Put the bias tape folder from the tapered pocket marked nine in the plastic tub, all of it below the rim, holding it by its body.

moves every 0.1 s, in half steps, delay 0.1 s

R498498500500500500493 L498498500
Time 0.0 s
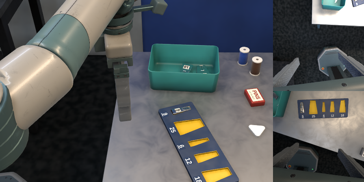C541 R487643405500600500512500401128e449584329 L444618502500600500512500401128e412572577

R503502506
R512508514500496498479
R533520533501492496500
R555534554501488496479
R574548574501486494500
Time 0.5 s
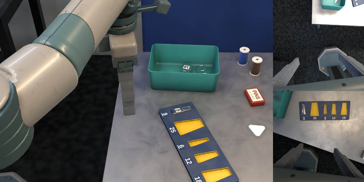C541 R491645408501600500514500401085e450585331 L444618502500600500512500401128e412572577

R586558586501484494480
R591566591501484492500
R593570591501486492488
R588574588501488492500
R583576580501490492497
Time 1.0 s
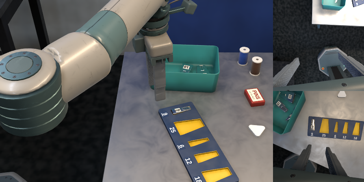C541 R508657425503600501525500403047e458591351 L444618502500600500512500401128e412572577

R566568565501492494500
R550554547
R529534528
hold
hold
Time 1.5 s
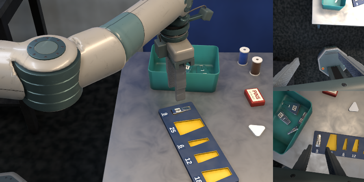C541 R520669437505600502529500404044e461597370 L444618502500600500512500401128e412572577

L497498496
hold
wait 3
R497496496
hold
hold
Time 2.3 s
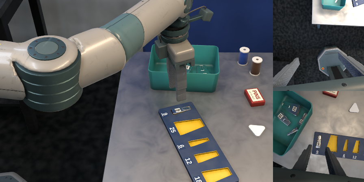C541 R520670437506600502529500404044e461598370 L444618502500600500512500401128e412572577

hold
R498506498500500500497
R498520498500500500493
R498544500
R500564500500498498496
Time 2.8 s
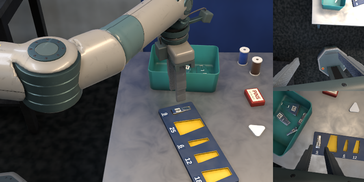C541 R520671437506600502529500404037e461598370 L444618502500600500512500401128e412572577

R500570500
R500566500
R500550498502500500500
R498536498
R498518498
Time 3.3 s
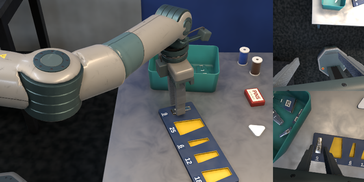C541 R521684437507600502529500404033e460605372 L444618502500600500512500401128e412572577

R498508498500500500497
R498502498500500498497
R498500498500500500496
hold
hold
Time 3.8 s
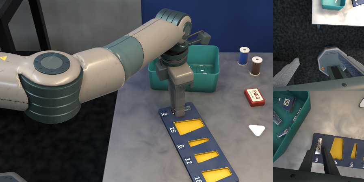C541 R521686437507600502529500404026e460607372 L444618502500600500512500401128e412572577

hold
hold
R498500498500500498493
hold
R498500498500500500493
hold
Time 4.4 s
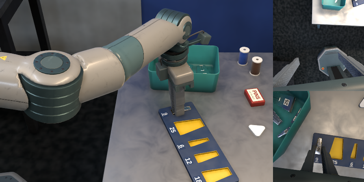C541 R521686437507600502529500404019e460607373 L444618502500600500512500401128e412572577

R498500498500500500493
hold
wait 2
R498490498
R498478498
R498452498
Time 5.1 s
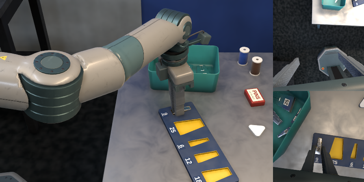C541 R521686437507600502529500404019e460607373 L444618502500600500512500401128e412572577

R496428499
R494400499500502500500
R491384507500504500500
R487392536500512500500
R483414571500520502500
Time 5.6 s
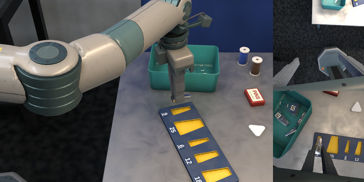C541 R521671438507600502528500404019e461599370 L444618502500600500512500401128e412572577

R477450605500530502500
R476478621500534500500
R473498631500538500500
R475506631500538498500
R475506625502536498500
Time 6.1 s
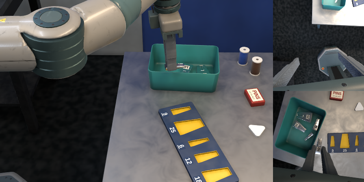C541 R517661457507600501509500400019e461593388 L444618502500600500512500401128e412572577

R477506613502534498500
R481504586502526498500
R487504559500518500500
R493502531
hold
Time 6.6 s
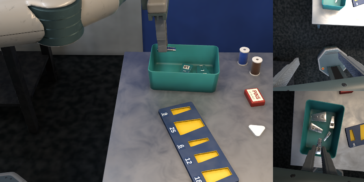C541 R513663479507600499487500401019e457593410 L444618502500600500512500401128e413572577

R496498503502502498500 L497498496
hold
hold
hold
hold
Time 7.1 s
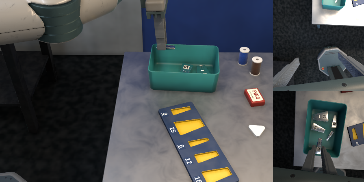C541 R512663481507600499485500401019e457593412 L444618502500600500512500401128e413572577

R498508498
R497522496
R499546496
R501566496500500500500
R501582496
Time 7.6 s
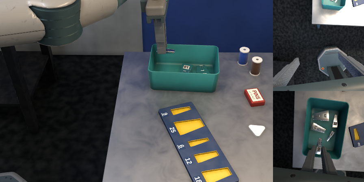C541 R513668481507600499485500401019e457595413 L444618502500600500512500401128e412572577

R500588498
R500574498500498500500
R498558498
R497538496
R497526496
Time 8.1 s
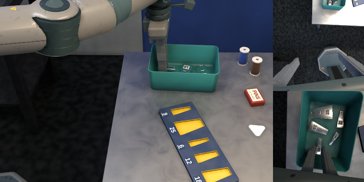C541 R513683481506600499486500401019e454604416 L444618502500600500512500401128e413572577

R497514496
hold
hold
hold
hold
R495496497500500500510
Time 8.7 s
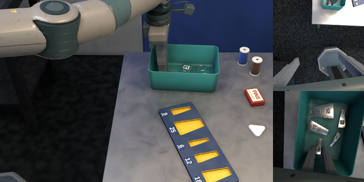C541 R513686481507600499486500401019e454606417 L444618502500600500512500401128e413572577

R495496497500500500509
hold
R498498498
R498492498
R498482498
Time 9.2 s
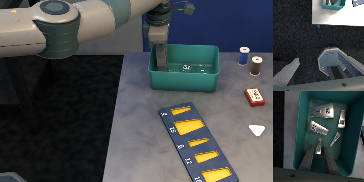C541 R513686481507600499486500401028e454606417 L444618502500600500512500401128e413572577

R495464497
R495442497
R493416497500500500506
R491392497
R490380498500500500526
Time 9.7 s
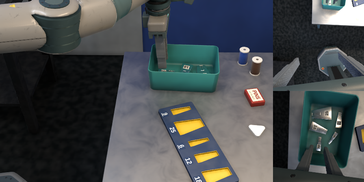C541 R513676481507600499486500401034e455602415 L444618502500600500512500401128e413572577

R490378498
R490394500500500500510
R491420497
R493450497
R495474497
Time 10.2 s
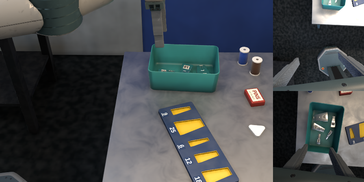C541 R512655481507600499486500401070e457589412 L444618502500600500512500401128e412572577

hold
hold
hold
hold
hold
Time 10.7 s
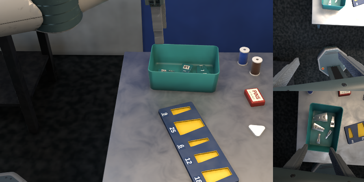C541 R511653481507600499486500401070e457587412 L444618502500600500512500401128e412572577

hold
hold
hold
hold
hold
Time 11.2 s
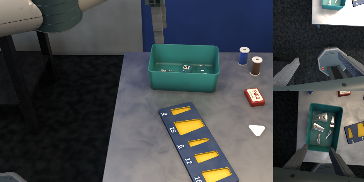C541 R511653481507600499486500401070e457587412 L444618502500600500512500401128e412572577

done
